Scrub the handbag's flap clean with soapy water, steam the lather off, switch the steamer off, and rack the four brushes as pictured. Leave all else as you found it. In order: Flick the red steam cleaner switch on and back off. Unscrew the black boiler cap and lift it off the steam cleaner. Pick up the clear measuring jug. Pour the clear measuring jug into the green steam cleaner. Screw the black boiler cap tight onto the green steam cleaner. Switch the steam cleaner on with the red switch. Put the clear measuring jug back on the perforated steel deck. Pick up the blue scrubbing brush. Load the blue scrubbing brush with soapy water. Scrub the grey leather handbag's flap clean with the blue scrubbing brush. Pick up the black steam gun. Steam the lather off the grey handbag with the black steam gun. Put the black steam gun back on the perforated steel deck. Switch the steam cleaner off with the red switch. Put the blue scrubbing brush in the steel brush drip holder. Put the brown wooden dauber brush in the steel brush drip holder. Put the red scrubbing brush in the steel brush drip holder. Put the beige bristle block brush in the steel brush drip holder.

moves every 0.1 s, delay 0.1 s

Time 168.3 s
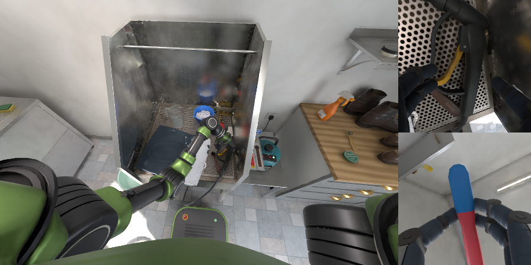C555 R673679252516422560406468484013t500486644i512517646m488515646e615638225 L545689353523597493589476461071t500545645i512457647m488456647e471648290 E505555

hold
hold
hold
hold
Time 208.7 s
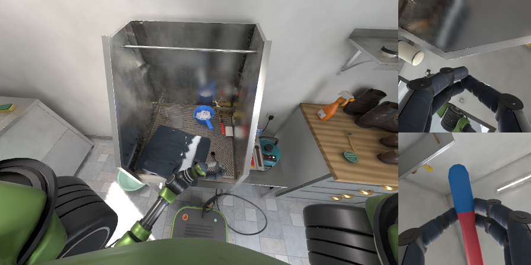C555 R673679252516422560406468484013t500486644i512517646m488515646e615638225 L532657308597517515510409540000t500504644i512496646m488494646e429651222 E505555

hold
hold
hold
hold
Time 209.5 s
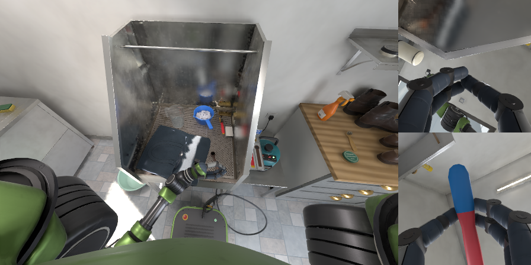C555 R673679252516422560406468484013t500486644i512517646m488515646e615638225 L532657308597517515510409540000t500504644i512496646m488494646e429651222 E505555

hold
hold
hold
hold
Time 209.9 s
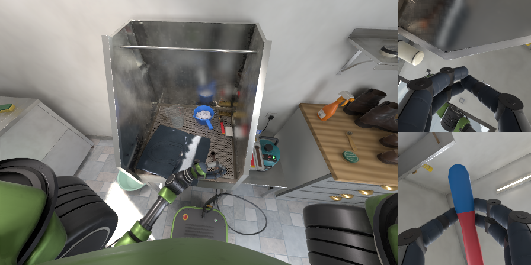C555 R673679252516422560406468484013t500486644i512517646m488515646e615638225 L532657308597517515510409540000t500504644i512496646m488494646e429651222 E505555

hold
hold
hold
hold
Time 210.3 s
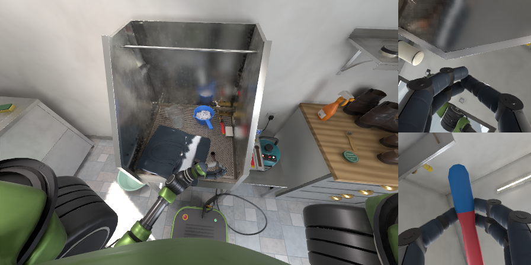C555 R673679252516422560406468484013t500486644i512517646m488515646e615638225 L532657308597517515510409540000t500504644i512496646m488494646e429651222 E505555

hold
hold
hold
Lt500501500
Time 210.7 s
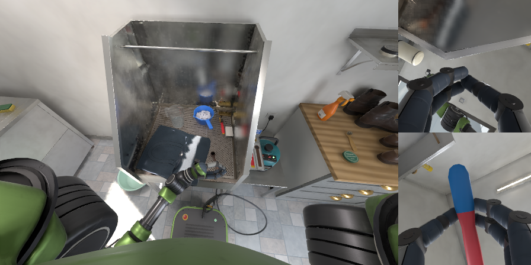C555 R673679252516422560406468484013t500486644i512517646m488515646e615638225 L532657308597517515510409540000t500504644i512496646m488494646e429651222 E505555

hold
hold
hold
L491520487489502503500
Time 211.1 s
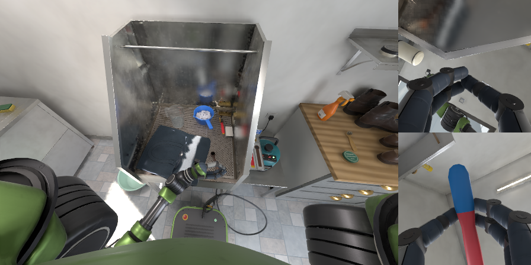C555 R673679252516422560406468484013t500486644i512517646m488515646e615638225 L532657308597517515510409540000t500504643i512496646m488494646e429651222 E505555

L483540474478504507500t500507502i500494502m500495501
L477556463469504509500t500524503i500477503m500480502
L475559459466504510500t500536502i500468502m500469501
L475561457465503510500t500535500i500467500
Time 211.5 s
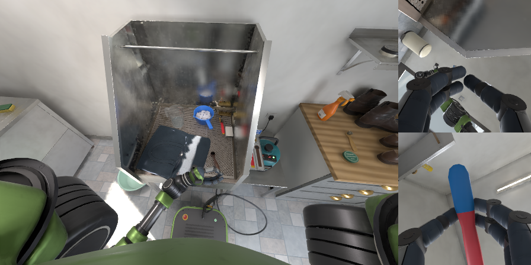C555 R673679252516422560406468484013t500486644i512517646m488515646e615638225 L526673298596528504519425564029t500524647i512478649m488478648e425647214 E505555

L476562457465502511500i500476499m500478499
L477563458465502510500t500510499i500487498
L478564461465501510500
L479566464465500510500
